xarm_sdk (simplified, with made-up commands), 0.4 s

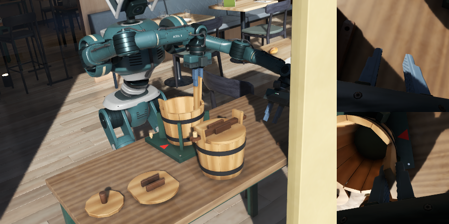R 381 71 236, 0 -10 -100, 1 100 -10, 11. L 592 267 65, 4 -60 -80, -100 -7 0, 33. Base. Camera 1504 -810 756, -77 49 -41, 58 81 -11
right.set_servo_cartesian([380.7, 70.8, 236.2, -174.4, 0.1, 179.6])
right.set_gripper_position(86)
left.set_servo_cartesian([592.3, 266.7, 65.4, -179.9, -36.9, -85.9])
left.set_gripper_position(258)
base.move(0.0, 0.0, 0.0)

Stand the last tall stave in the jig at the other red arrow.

right.set_servo_cartesian([380.3, 67.1, 194.3, -174.4, 0.1, 179.6])
right.set_gripper_position(3)
left.set_servo_cartesian([592.3, 266.5, 65.9, -179.9, -36.9, -86.0])
base.move(-0.1, 0.1, 0.0)
